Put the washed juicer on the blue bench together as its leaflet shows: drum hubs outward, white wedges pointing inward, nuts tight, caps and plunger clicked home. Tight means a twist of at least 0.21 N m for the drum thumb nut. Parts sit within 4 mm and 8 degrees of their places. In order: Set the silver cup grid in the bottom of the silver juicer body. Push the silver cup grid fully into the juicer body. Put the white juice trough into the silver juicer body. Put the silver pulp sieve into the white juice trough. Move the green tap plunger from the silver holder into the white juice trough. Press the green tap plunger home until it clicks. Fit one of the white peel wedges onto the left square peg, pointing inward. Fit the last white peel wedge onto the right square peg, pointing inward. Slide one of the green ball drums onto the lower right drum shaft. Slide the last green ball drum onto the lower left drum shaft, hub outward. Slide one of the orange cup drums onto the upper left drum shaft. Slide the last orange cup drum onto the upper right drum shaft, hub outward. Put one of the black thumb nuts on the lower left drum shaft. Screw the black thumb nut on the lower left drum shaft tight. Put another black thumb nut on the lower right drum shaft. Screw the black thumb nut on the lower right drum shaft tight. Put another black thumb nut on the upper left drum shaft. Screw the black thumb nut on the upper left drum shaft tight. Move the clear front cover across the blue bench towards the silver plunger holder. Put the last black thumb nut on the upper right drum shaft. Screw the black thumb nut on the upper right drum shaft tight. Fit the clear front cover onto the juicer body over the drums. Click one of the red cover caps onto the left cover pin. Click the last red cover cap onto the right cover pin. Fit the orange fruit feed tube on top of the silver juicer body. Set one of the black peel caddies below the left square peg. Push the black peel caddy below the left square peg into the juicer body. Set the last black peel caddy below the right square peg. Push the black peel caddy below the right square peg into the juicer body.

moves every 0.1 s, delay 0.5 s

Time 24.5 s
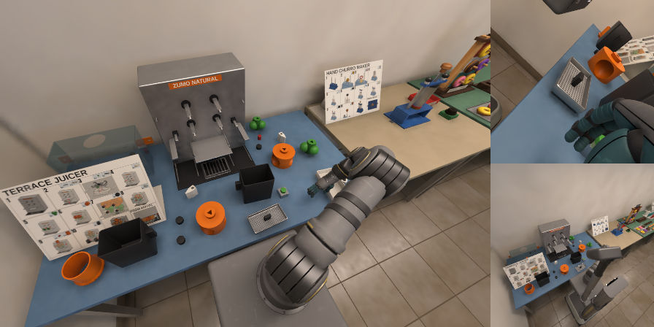C551 R576679353495600499403495475048t513509604i518569605m504570605e571586310

B505472499
B508459499
B510450499
B511444499
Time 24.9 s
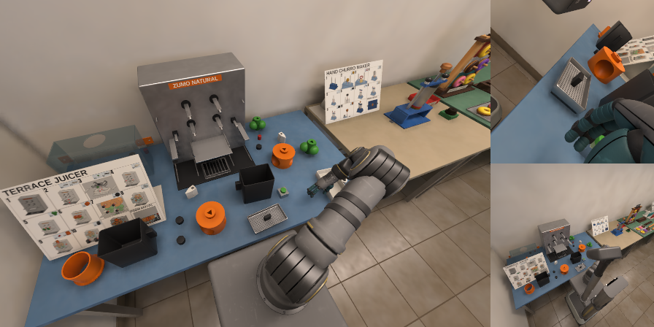C551 R576679353495600499403495475048t513509604i518569605m504570605e571586310

B512442499
B511445499
B510452499
B508463499
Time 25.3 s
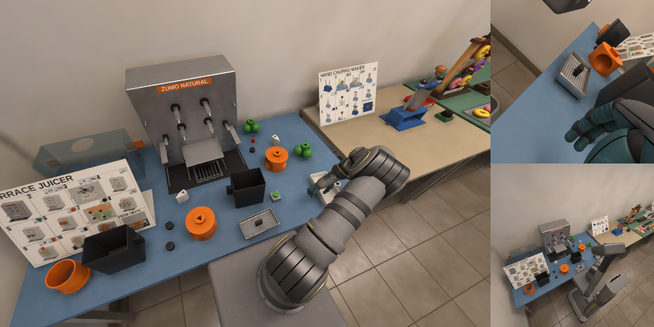C551 R576679353495600499403495475048t513509604i518569605m504570605e569586309

B505476500
B502489500
hold
hold
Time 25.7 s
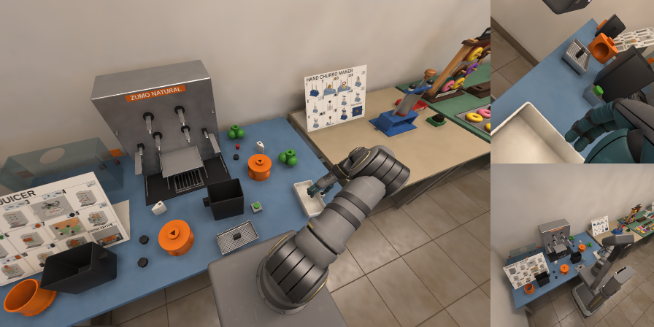C551 R576679353495600499403495475048t513509604i518569605m504570605e568586308

hold
hold
R497512501
R495524501
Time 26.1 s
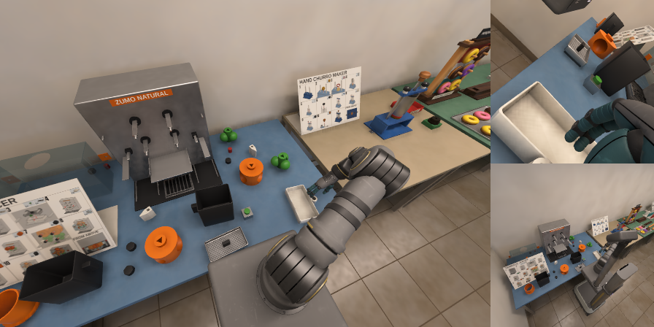C551 R576679353495600499403495475048t513509604i518569605m504570605e570586310

R495532501500499500500
R496531500
R497526500
R498519500
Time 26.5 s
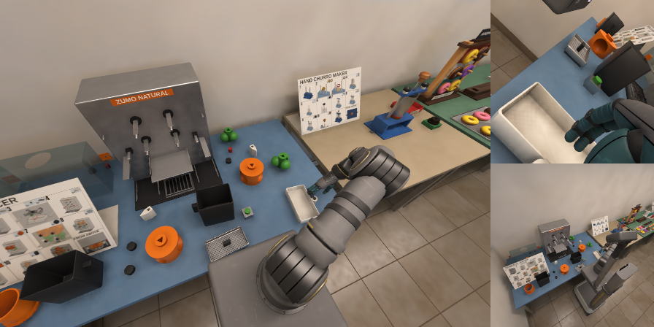C551 R576679353495600499403495475048t513509604i518569605m504570605e571586310

R499512500
hold
hold
hold
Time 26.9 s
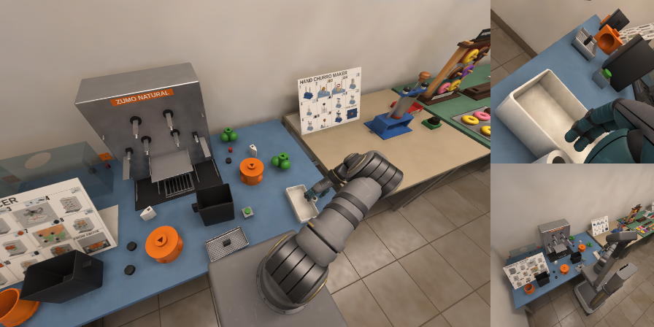C551 R575688353495600499403494475048t513509604i518569605m504570605e572591312

hold
Rt500506500i500495500m500495500
hold
Ri500495500m500495500
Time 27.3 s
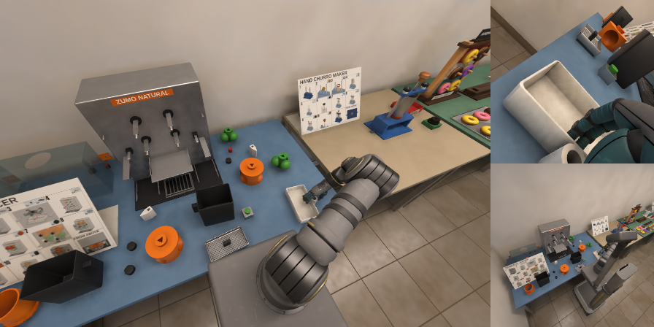C551 R575692353495600499403495475048t513509604i518569605m504570605e572595313

Rt500504500i500495500m500495500
Rt500504500i500495500m500496500
Rt500504500i500495500m500496500
Rt500504500i500495500m500496500
Rt500504500i500495500m500496500
Rt500499500i500499500m500496500
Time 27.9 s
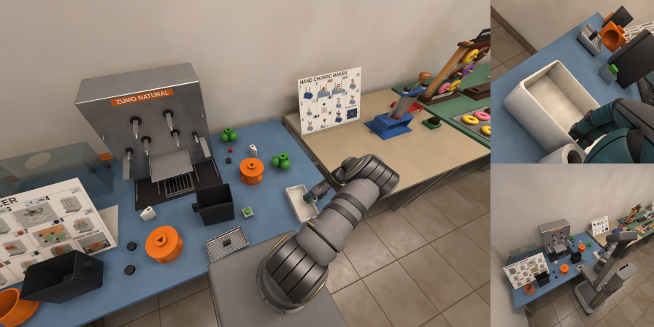C551 R574693353495600499403495475038t513514604i518565605m504565605e572595313

Rt500501500i500498500m500501500
Rt500510498i500494498m500499499
Rt501519496i500489497m500496499
Rt502523493i499486496m500493498
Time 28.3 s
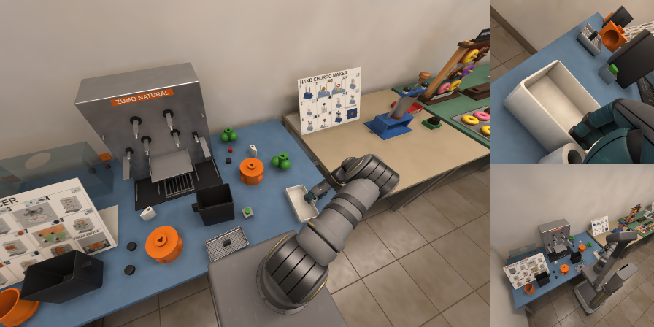C551 R575692353495600499403495475029t513518605i518559605m504560605e572595313

Ri499486496
R499494500t501515496i499489497m500494498
R499485500
R499481500i500489497
R500485500
Rt501516496i500488497
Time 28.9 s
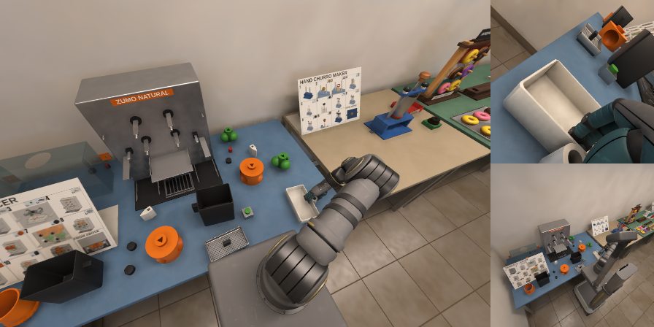C551 R574693353495600499403495475025t513520604i518557605m504558605e572595313

Rt501518495i499487496m500493498
Rt502520494i499485496
Rt502521493i499485495m500492497
R499498500
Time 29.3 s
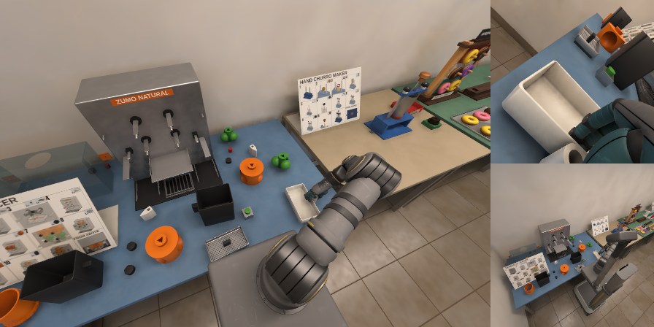C551 R574689353495600499403495475025t513520604i517557605m503558605e572592312

R499490499
R499481498
R497469494
R493460491
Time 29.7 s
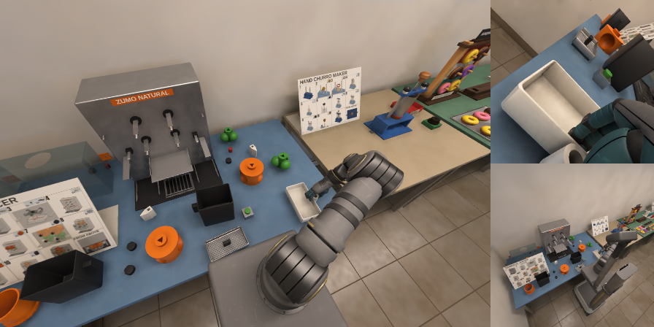C551 R574687353495600499403495475025t513520604i517557605m503558605e572591312

R484450487500499501500
R474443484499498501500
R462440482
R451441481499498500500
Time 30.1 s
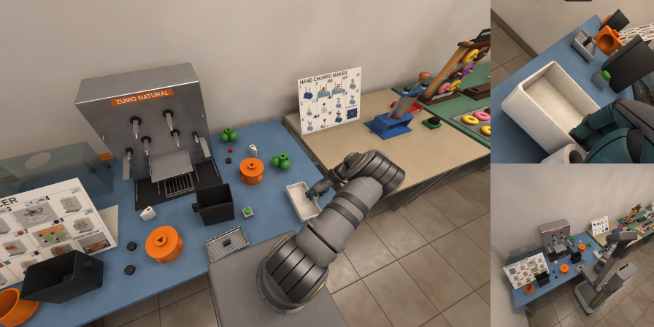C551 R574685353495600499403495475024t513520604i517557605m503558605e571589311

R441446481499500501500
R433452483499503501500
R427460486499508502500
R423467489499513502500
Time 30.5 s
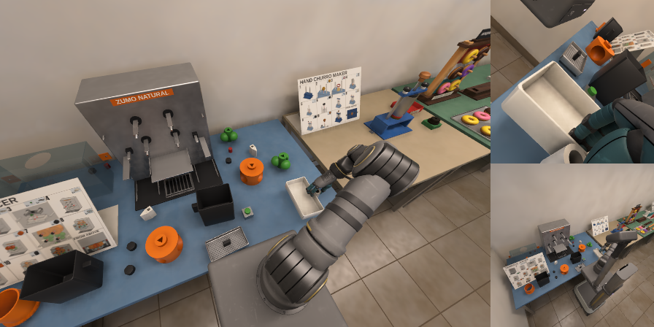C551 R570670349495600499404495474024t513520604i517557605m503558605e567576306

R420474492498518502500
R418479495498521502500
R416485498498524502500
R415490501498526502500
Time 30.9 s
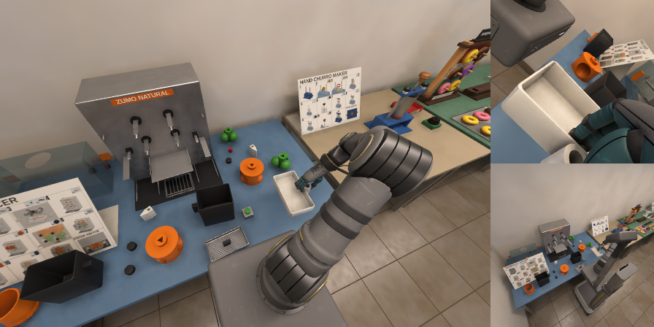C551 R553652343495600499404495474024t513520604i517557605m503558605e554560296

R415495504498527502500
R416498507498529502500
R416501510498530502500
R417504512498531502500
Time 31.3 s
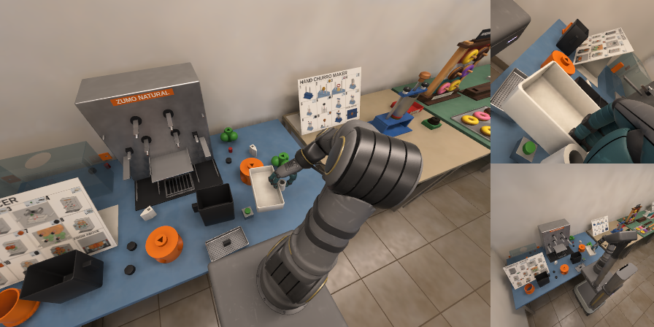C551 R527642340494600499401494491024t513520604i517557605m503558605e538551286

R417507516498531502500
R421509517498530502500
R435508516499525502500
R451505513500520502500
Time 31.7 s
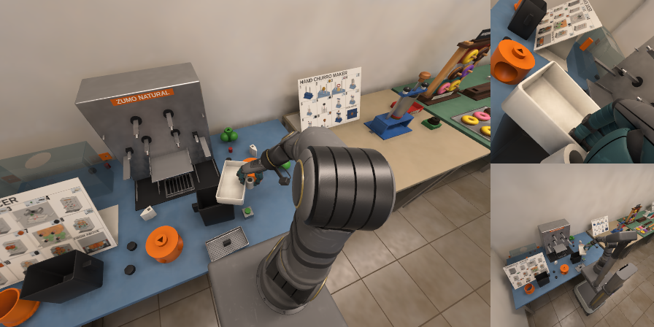C551 R500640341493600498402494521024t512520604i517557605m503558605e525548277

R462503512501515502500
R467502511501512502500
R469503511500511501500
R470504511500511501500
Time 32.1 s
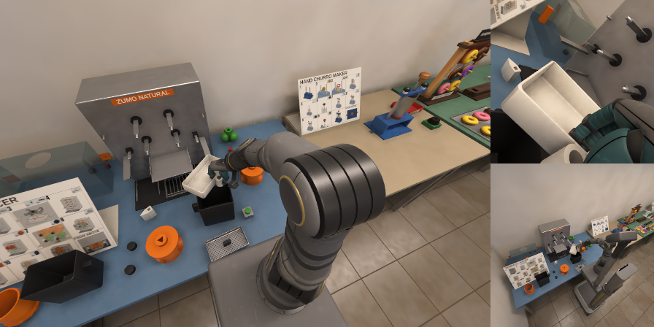C551 R474643345493600498415495553024t513520604i517557605m503558605e523548278

R471504512500511501500
R471505512500511501500
R472505512501511500500e462508497
R472505512501511500500e461510495
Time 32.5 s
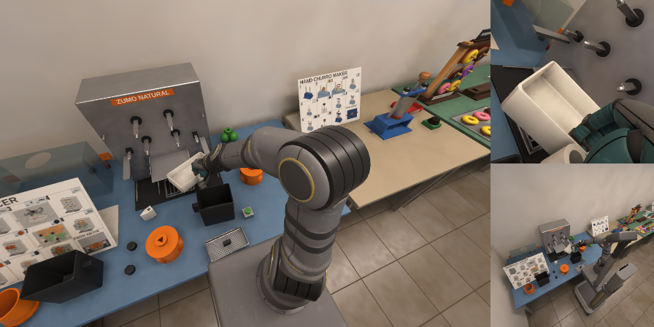C551 R459645349492600499427495568024t512520604i517557605m503558605e523550287

R467508516501514499500e452516493
R457512524501518499500e437528491
R451514529502520499500
R452514531503519498500
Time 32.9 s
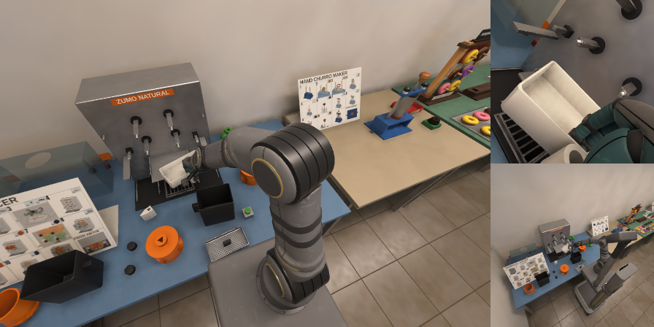C551 R450647352491600499436495577024t513520604i517557605m503558605e513552289

R460513528504515498500
R471512524505511497500
R481510518505507498500
hold
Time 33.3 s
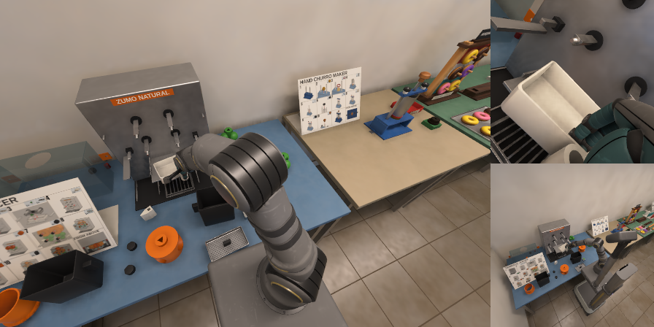C551 R439650358492600500449496586024t513520604i517557605m503558605e498557288

Rt501521494
R500501502
hold
hold
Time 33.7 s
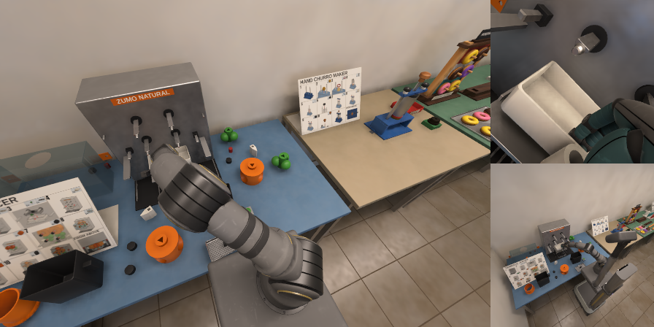C551 R426654367496600504465495594024t512520604i517557605m503558605e480571286

hold
hold
R502499501
R503499501
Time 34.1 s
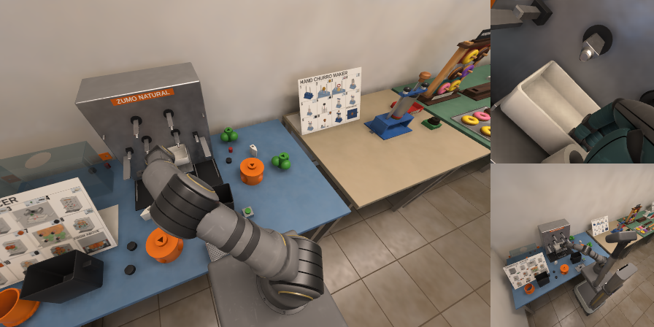C551 R423656370497600507468492594024t512520604i517556605m503558605e476575286

hold
hold
hold
R499499505501502498500
R497499508501503496500
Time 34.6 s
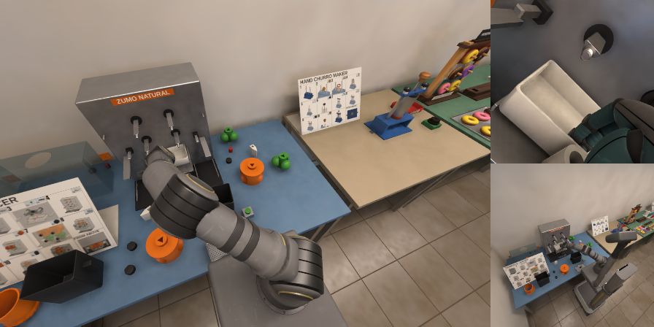C551 R423656370497600507468492594024t511520604i517556605m503558605e476575286

R497500510502503496500
R498502509502502496500
R499504506
R499505504t504521494
R499504502
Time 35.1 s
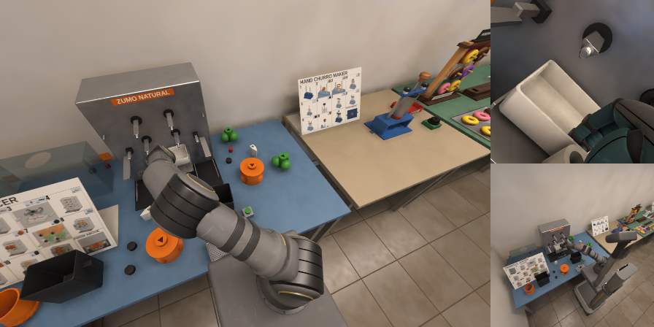C551 R423656370497600507469492595024t511520604i517556605m503558605e475575286

R497502500
R498502500499500503500
R500503501498500504500
R503505503498500505500
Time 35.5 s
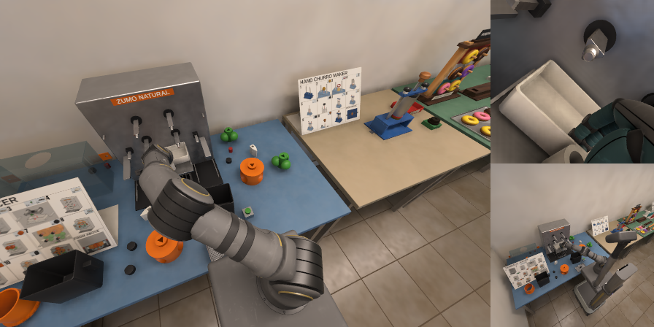C551 R422657373502600509471492595024t511520604i517556605m503558605e473579286

R503505503499500504500
R503504502499500503500
hold
hold
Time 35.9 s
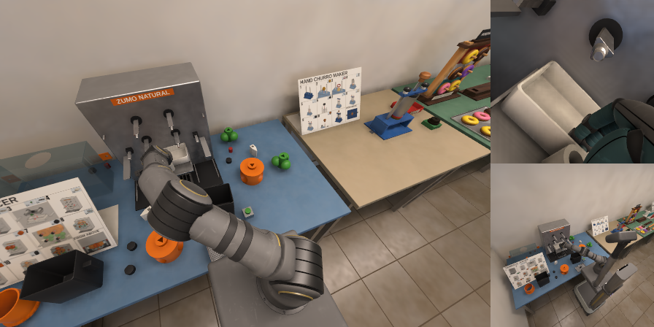C551 R421658373502600509471492595024t513520604i517556605m503558605e472581287

hold
R501500501t502516496i500490497m500494498
R502500501t500506499i500496499m500498499
Rt500499500i500501500m500501500
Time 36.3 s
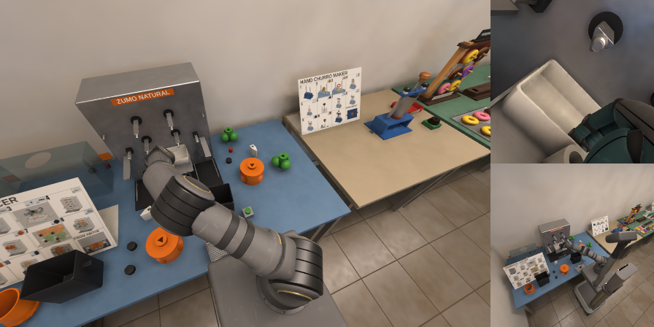C551 R422660374498600507471492595024t512520604i517556605m503558605e473580289

Rt500499500i500501500m500501500
Rt500499500i500502500m500502500
R501500501t500498500i500502500m500502500
Rt500495500i500506500m500506500
Rt500493500i500507500m500506500
Rt501495500i500506500
R501498501t501498500
R501493501
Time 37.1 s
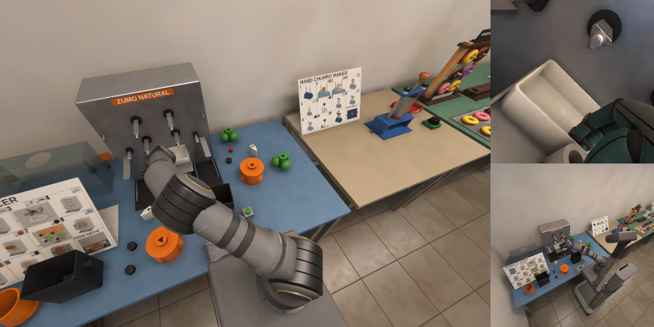C551 R422660374497600507471493595029t512517604i517559605m503560605e474580289

R501486501t500501500
R501481500
R501480500
R501486500
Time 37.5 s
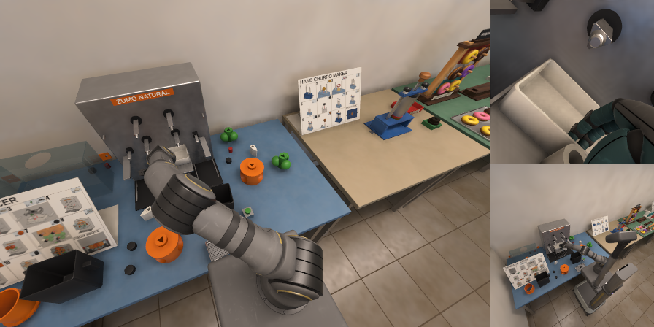C551 R422660374497600507471493595042t513511604i517566605m503566605e473580289

hold
hold
hold
hold
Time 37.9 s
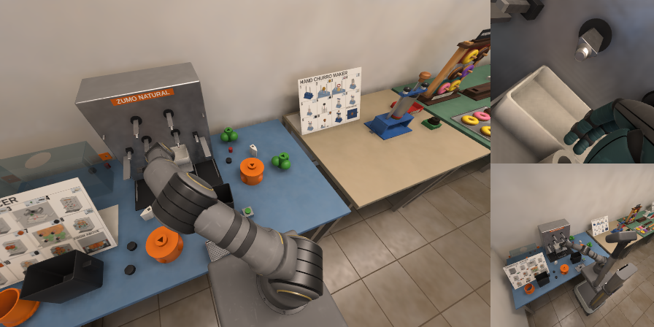C551 R422656374497600507471493595042t513512604i517566605m503566605e474578289

hold
hold
R500499500
hold
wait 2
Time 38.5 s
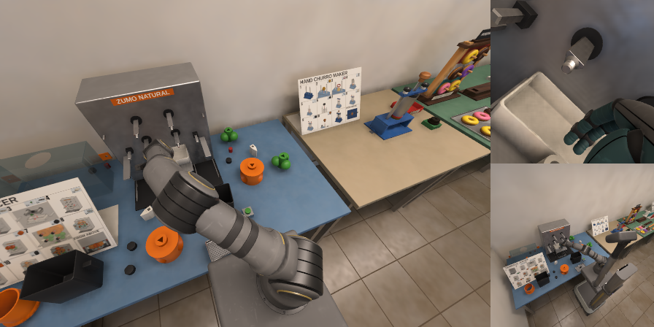C551 R422654374497600507471493595042t513512604i517566605m503566605e475577288

R505492490t500503500i500497500m501498500
R511485479t500505500i500495500m501496500
R520485465t500505500m500496500
R527491458t500501500i500499500m500500501
R523497466t500508499i500495499m500498500
Rt500501500i500499500m500498500
Rt500505499i500496499
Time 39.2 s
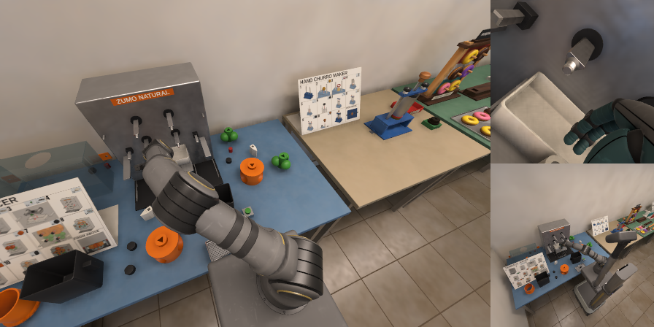C551 R422653373497600507471493595041t513512604i517566605m503566605e476576288

Rt500498500i500501500
hold
hold
B497499500
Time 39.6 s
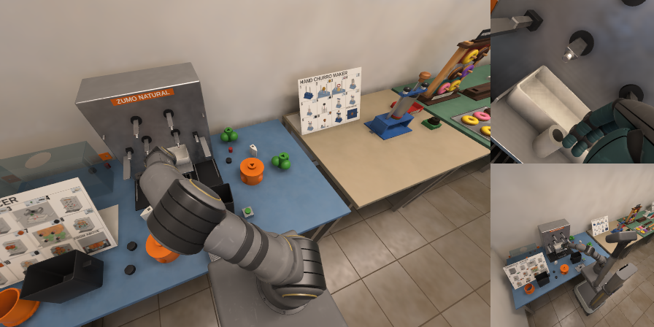C551 R429649362496600507471492595032t513517604i517561605m504563605e480568278

B487496500
B474492500
B461488500
B452485501
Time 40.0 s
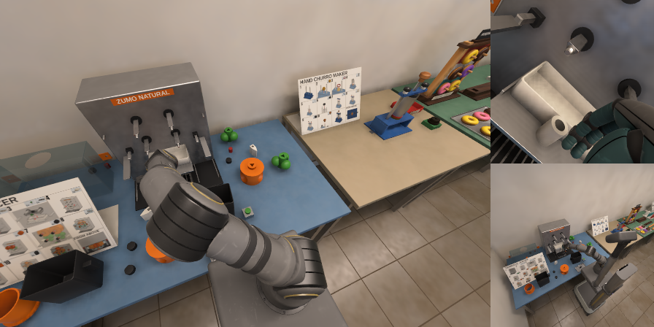C551 R430649360497600507471492595029t513519604i517560605m504561605e481567276

B445483501
B442483500
B443483500
B448484501
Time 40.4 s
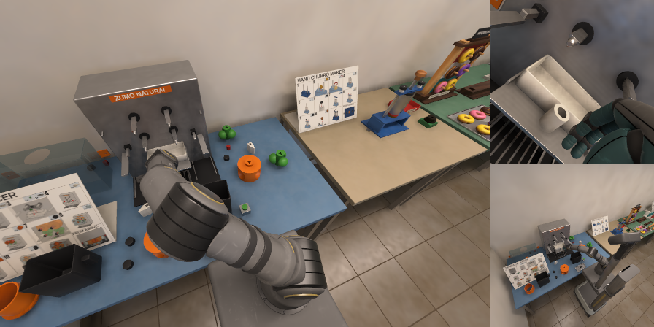C551 R430650360497600507471493596030t513518604i517560605m504561605e480567277

B456487501
B466490500
B479494500
hold
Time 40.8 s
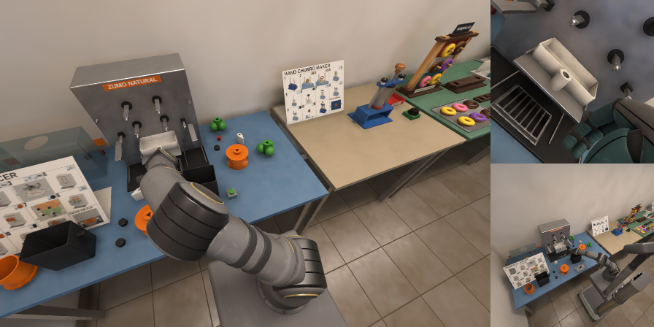C551 R430649360497600507471493595030t513518604i517560605m504561605e479567279

hold
hold
hold
hold
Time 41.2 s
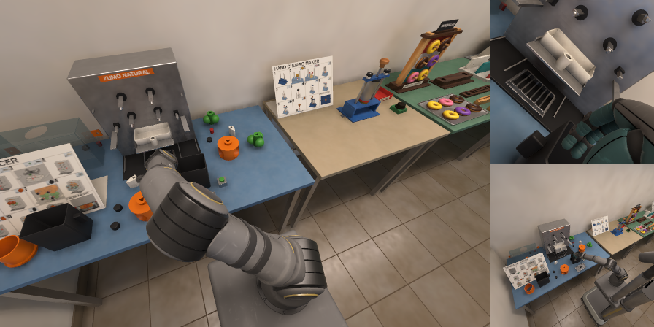C551 R430649360497600507471492595030t513518604i517560605m504561605e480567278

hold
R513507489500497500500
R525514477500494500500
R534522471500490499500
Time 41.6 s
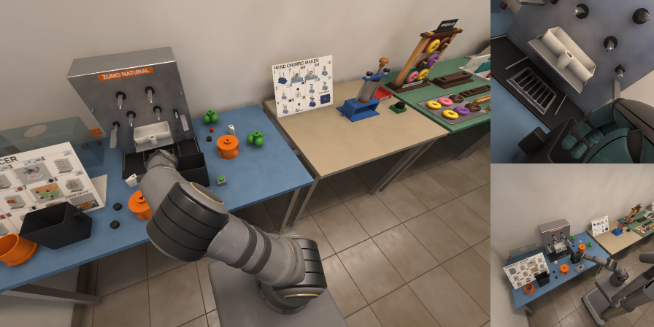C551 R430650360497600507471493595030t513518604i517560605m504561605e481567276

R536527472500487499500
R537534476499490499500
R537541480
R533548486
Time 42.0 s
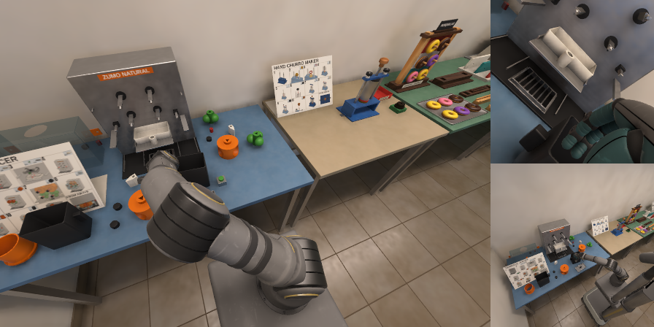C551 R432651358497600507470492595030t513518604i517560605m504561605e482566276

R527551492
R517538497
R509522499
hold
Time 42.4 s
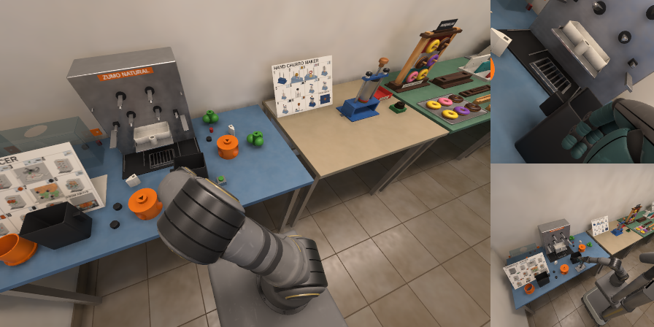C551 R443660349497600507459493591030t513518604i517560605m504561605e487561274

hold
hold
hold
R500512502
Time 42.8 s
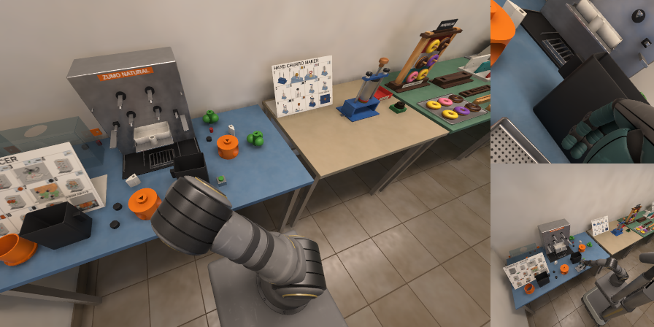C551 R451675346497600506458493590030t513518604i517560605m504561605e482566278

R500524503
R500531503
R500531503
R500525502
R500519502
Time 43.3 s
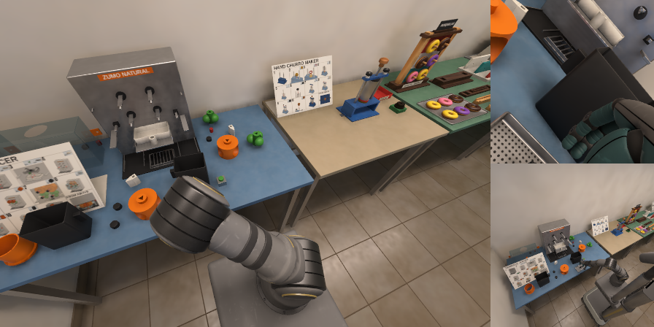C551 R452676346497600506458493590030t513518604i517560605m504561605e481567278

R500511501
hold
hold
hold
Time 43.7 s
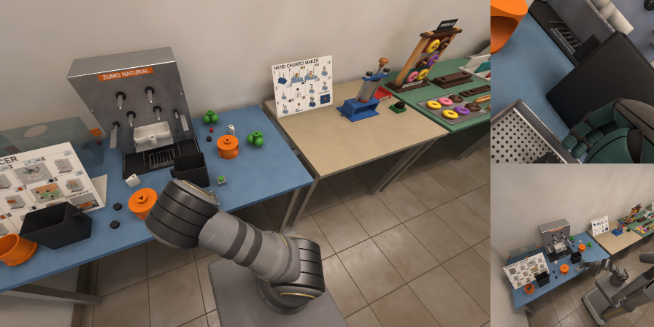C551 R451685347497600506458493590030t513518604i517560605m504561605e476573281

R501500501
hold
Rt500504500i500497500m500495500
hold
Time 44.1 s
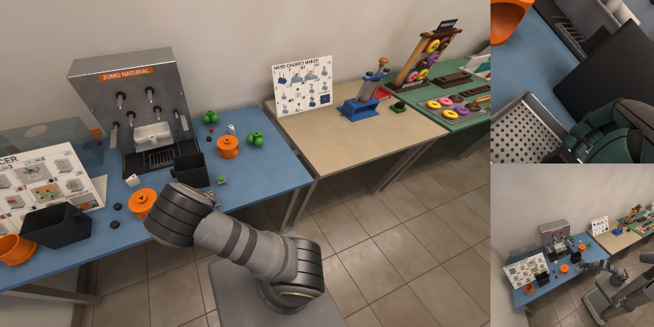C551 R451689347497600506458493591030t513518604i517560605m504561605e473577283

Ri500497500m500495500
Rt500503500i500497500m500495500
Rt500503500i500497500m500495500
Rt500503500i500497500m500495500
Rt500503500i500497500m500495500
Rt500503500i500497500m500495500
Rt500503501i501497501m500501500
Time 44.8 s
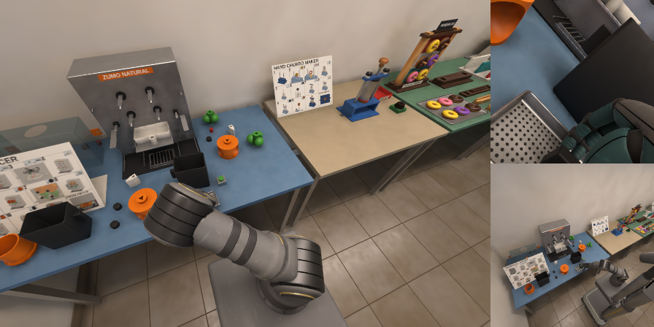C551 R451689347497600506458493590023t513521604i517557605m504556605e473577283

Rt499504500i501497500
Rt499500500i500495500
Ri500495500
Rt500502500i499500500m500499500
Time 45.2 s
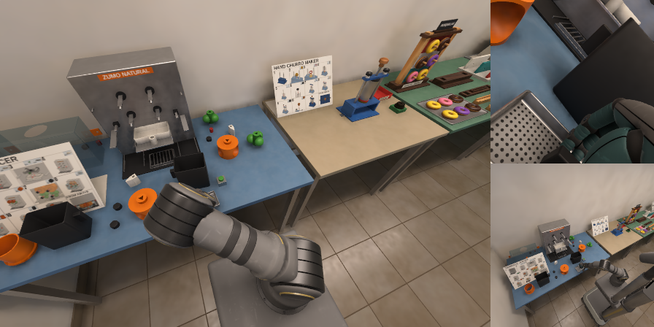C551 R451689347497600506458493590015t513524604i517554605m504551605e473577283

Rt501507498i500498498m500497499
Rt501513496i500495497m500496498
Rt501514495i500492497m500496498
R501494500i499491497
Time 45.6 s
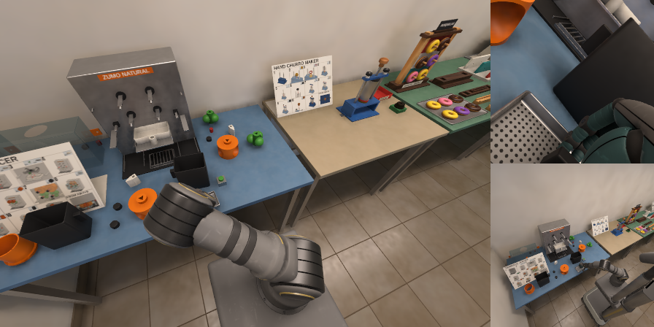C551 R451689347497600506458493590011t513527605i518550605m503551605e473577283

R501485500t501512496
R501481500
R501485501
Ri500492497
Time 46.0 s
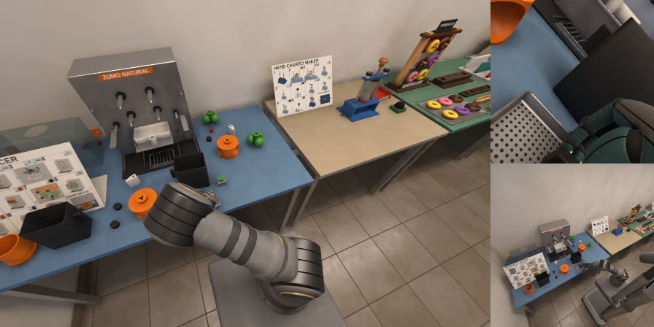C551 R451689347497600506458493590008t513529604i518549605m503550605e473577283

hold
hold
hold
R496477500501500500500
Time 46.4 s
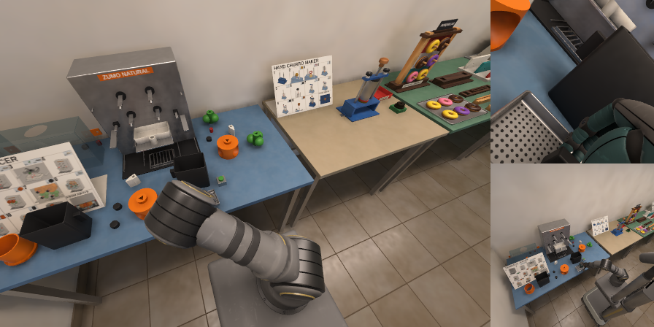C551 R451685347497600506458493590008t513529604i517549605m503550605e475574282

R492455499
R488437499501501500500
R487433501
R485432505500503500500
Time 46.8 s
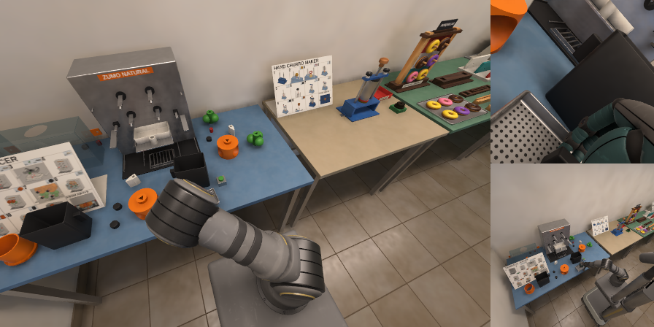C551 R451684347497600506458493590008t513529604i518549605m503550605e476573282

R485434512499503500500
R485441525498504500500
R485451540498504501500
R485467553499504500500
